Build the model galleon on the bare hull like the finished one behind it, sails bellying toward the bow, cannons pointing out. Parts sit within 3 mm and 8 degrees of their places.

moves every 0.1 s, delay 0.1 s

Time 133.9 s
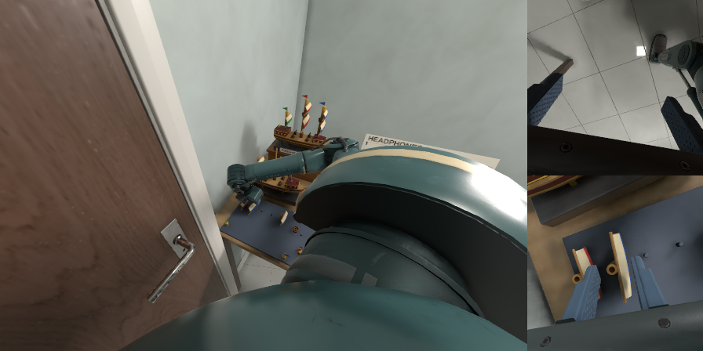C542 R492642373517592535583506444036e555569348 L424641160500600500566500575110e459538114 E451541

R500514499
R500512499
R500508500
R500504501
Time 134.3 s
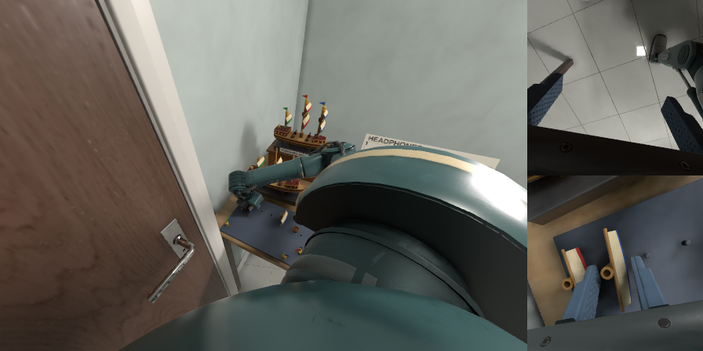C542 R492647373517592535582507444036e554572347 L424641160500600500566500575110e459538114 E451541

hold
hold
R500500499501500500484
hold
hold
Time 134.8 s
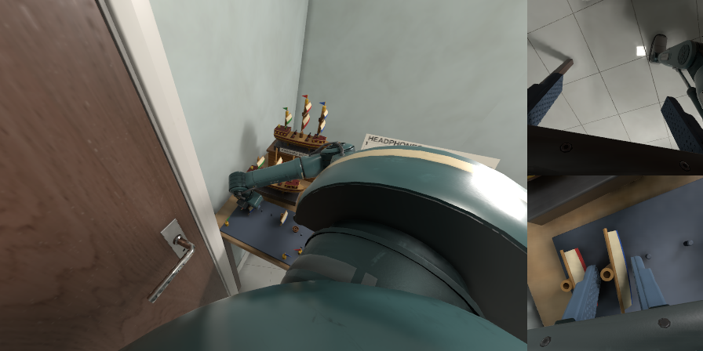C542 R492648373517592536582507444033e553572347 L424641160500600500566500575110e459538114 E451541

hold
hold
hold
R500493500499500500496
R500484500
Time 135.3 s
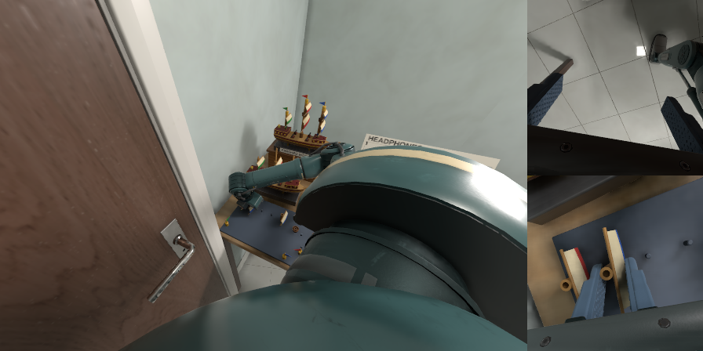C542 R492648373517592536582507444023e553572347 L424641160500600500566500575110e459538114 E451541

R500471500500499500500
R500461501500498500500
R500455500499498499500
R500451500499498499500
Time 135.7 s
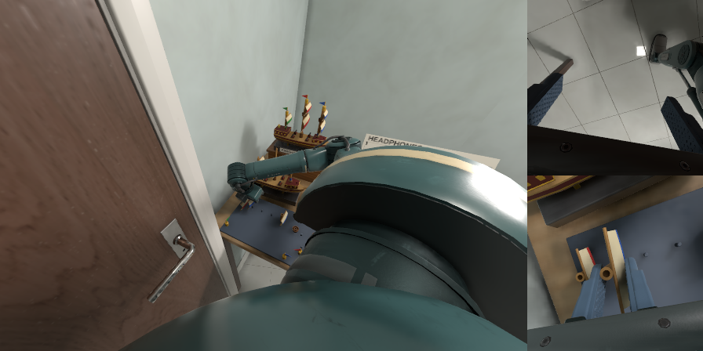C542 R492636373516592536583507445023e556567348 L424641160500600500566500575110e459538114 E451541

R500449500500497499500e504478505
R501450501500497499500e505480504
R504450502499497499500
R509452505499498499500
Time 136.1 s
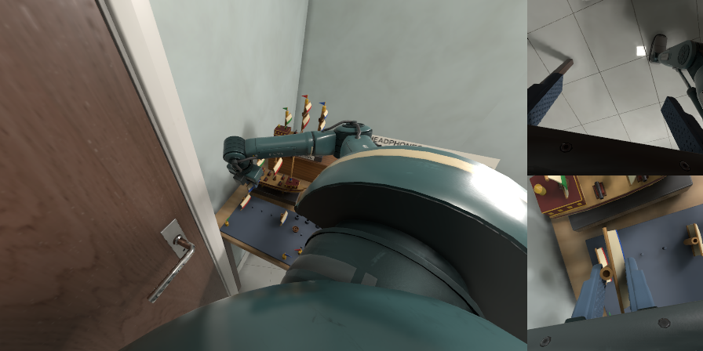C542 R493614372516592536586506449023e559559350 L424641160500600500566500575110e459538114 E451541

R520459510499498499500
R531467515499497499500
R539476519499497499500
R543485520499497499500
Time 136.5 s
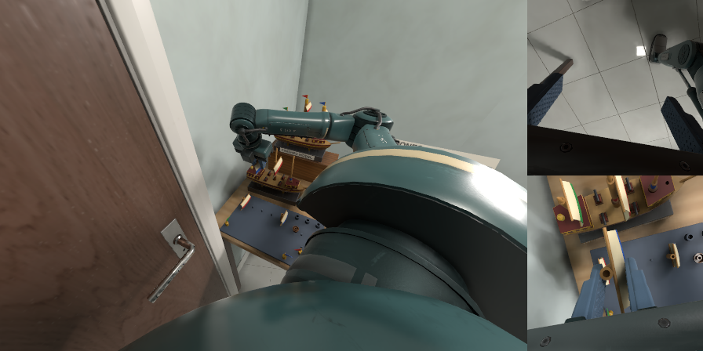C542 R502595376515592535588504452023e567551348 L424641160500600500566500575110e459537114 E451541

R544489521500497499500
R545490522500498499500
R544490521499498499500
R541491519500498499500
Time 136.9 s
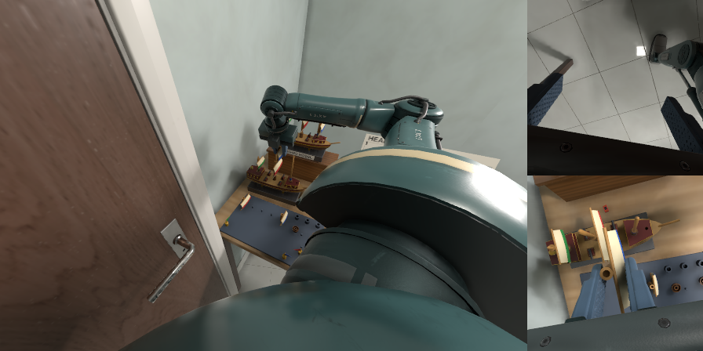C542 R521589386515592535590502456023e583542340 L424641160500600500566500575110e459537114 E451541

R527499513500498499500
R513507507
R505507503
hold
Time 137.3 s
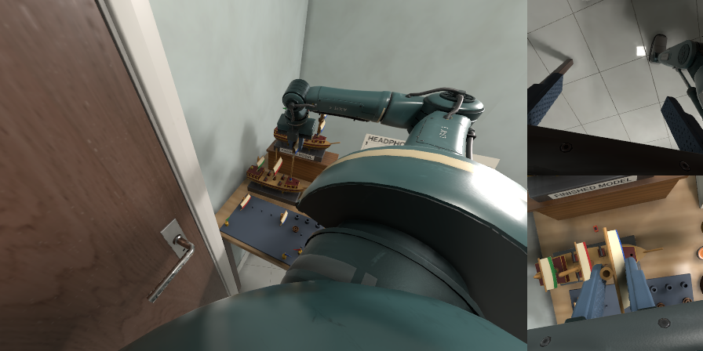C542 R533589391515592535591501459023e589538334 L424641160500600500566500575110e459537114 E451541

hold
hold
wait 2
R499500500
hold
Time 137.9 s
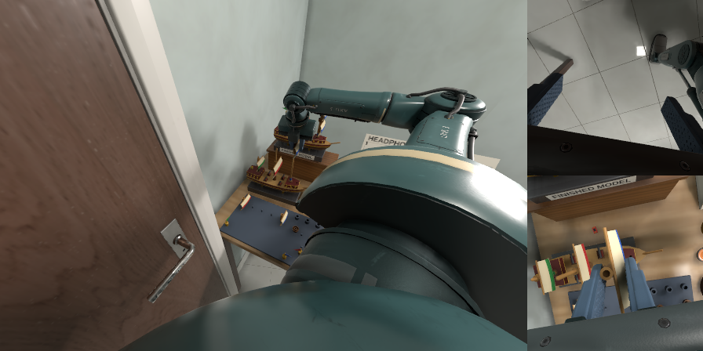C542 R534589392515592535591501458023e590537334 L424641160500600500566500575110e459537114 E451541

hold
hold
R500501500
R500503499501500500500
R500505499
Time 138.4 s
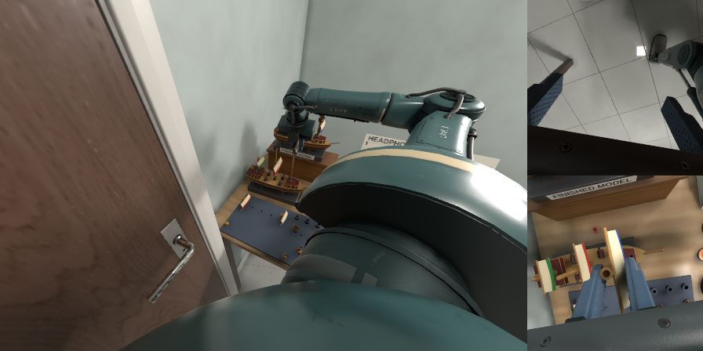C542 R534590392515592535591501458023e590537334 L424641160500600500566500575110e459537114 E451541

R500505500
R500504500
R500505500
R500505500
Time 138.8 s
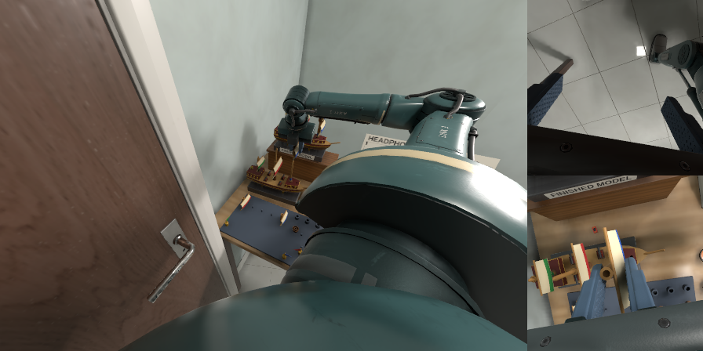C542 R534592391515592536591501458023e590537334 L424641160500600500566500575110e459537114 E451541

R500505500
R500505500
R500505500
R500504500
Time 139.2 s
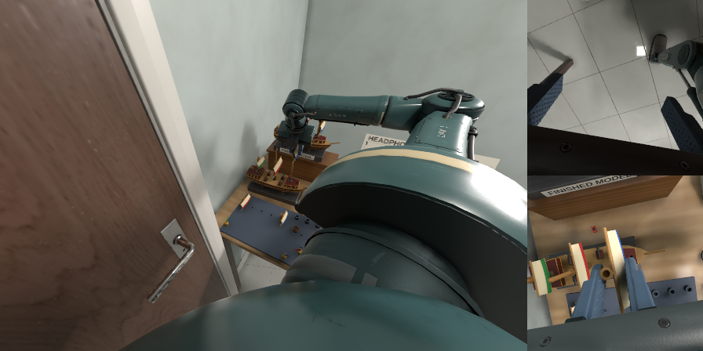C542 R534594391515592536591501458023e590537334 L424641160500600500566500575110e459537114 E451541

hold
hold
hold
R500507500
R500516500
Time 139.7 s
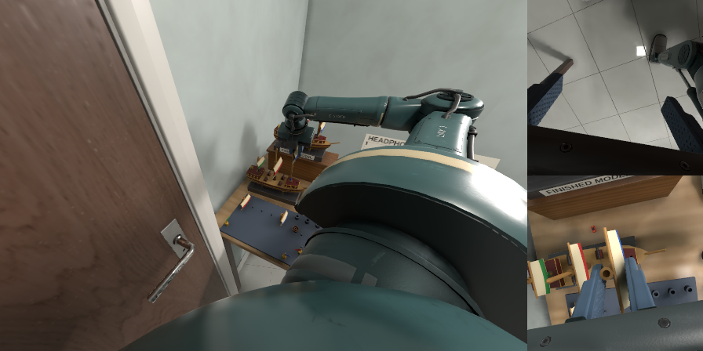C542 R534595391515592536591501458023e590538334 L424641160500600500566500575110e459537114 E451541

R500521500
R500523500
R500524500
R500524499
